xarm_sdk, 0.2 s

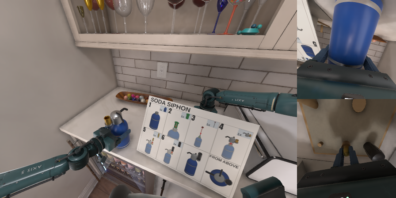R 452 -424 59, 0 1 -100, -32 -95 -1, 17. L 490 38 106, 69 -70 -21, 71 70 0, 90. Base. Camera 115 -21 527, 81 -19 -56, -23 -97 0
right.set_servo_cartesian([452.2, -423.9, 58.6, -179.7, 0.1, -18.5])
right.set_gripper_position(132)
left.set_servo_cartesian([490.0, 38.4, 106.4, 178.8, 77.8, 133.3])
left.set_gripper_position(698)
base.move(0.0, 0.0, 0.0)

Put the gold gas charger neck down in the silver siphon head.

right.set_servo_cartesian([452.5, -424.0, 58.3, -179.7, 0.0, -18.5])
right.set_gripper_position(66)
left.set_servo_cartesian([490.1, 38.5, 106.4, 178.6, 77.8, 133.2])
left.set_gripper_position(580)
base.move(0.0, 0.1, 0.0)
